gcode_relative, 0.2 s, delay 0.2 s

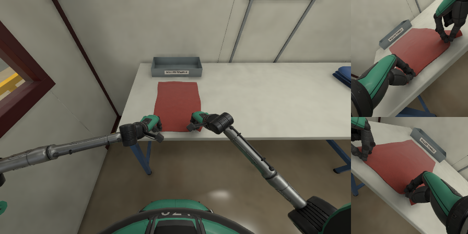R 478 -95 817, 6 12 -99, 96 25 9, 0, tips 14 43 124, 23 52 126, 5 57 124, -10 43 56, -22 42 51. L 467 86 816, 19 -16 -97, -94 26 -23, 0, tips 14 -46 123, 25 -48 125, 7 -55 125, -10 -40 65, -21 -39 59. Base. Head 0 46. Camera 113 0 1340, 64 0 -77, 0 -100 0

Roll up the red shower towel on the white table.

T2 M100 (ring) 0.0 0.0 -1.3
T2 M100 (little) 0.3 -0.9 -1.7
